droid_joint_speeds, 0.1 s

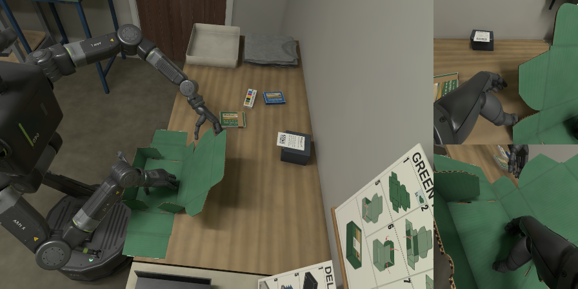R joints 39 23 -45 109 32 -78 18, 468 -43 816, 1 0 -100, 81 59 1, 81, tips 15 -2 124, 21 94 126, 4 93 125, -13 95 122, -27 95 107. L joints 98 41 -121 72 142 -21 13, 631 174 878, -8 -67 -74, -99 0 11, 69, tips 15 -5 124, 21 -89 125, 4 -89 125, -13 -90 122, -28 -91 108. Torso joints 264. Base. Camera 701 -602 1822, -2 62 -78, 100 9 4

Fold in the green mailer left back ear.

[0.01, 0.00, 0.00, 0.01, 0.00, -0.01, 0.00, 0.19, 0.000, 0.000, 0.000, 0.000, 0.000, 0.000, 0.000, 0.000, 0.000, 0.000, 0.000, 0.000, 0.000, 0.000, 0.000, -0.09, 0.08, -0.12, 0.46, -0.32, 0.49, 0.34, 0.27, 0.000, 0.000, 0.000, 0.000, 0.000, 0.000, 0.000, 0.000, 0.000, 0.000, 0.000, 0.000, 0.000, 0.000, 0.000, -0.004, 0.000, 0.000, 0.00]
